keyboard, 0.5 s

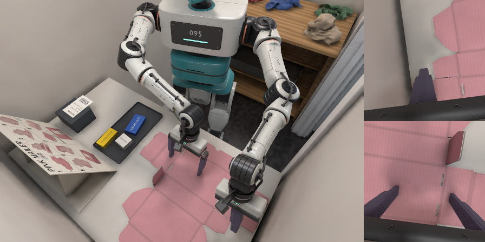R -13 784 377, -10 99 -14, -81 0 59, 127. L 141 739 136, 2 95 -32, -79 21 57, 0. Base. Camera 800, -3 80 60, 100 3 0

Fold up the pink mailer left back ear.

L> a1 f33 s2 l1
